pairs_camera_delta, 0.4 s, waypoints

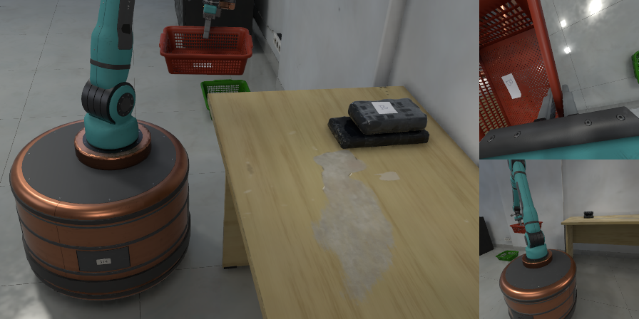R -134 -502 2148, -17 90 39, -6 -41 91, 14. Camera 1490, 5 -82 -57

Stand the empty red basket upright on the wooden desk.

position x=+41 y=+7 z=-154 rotation rx=+0.0 ry=-9.3 rz=-6.4 grip=-14
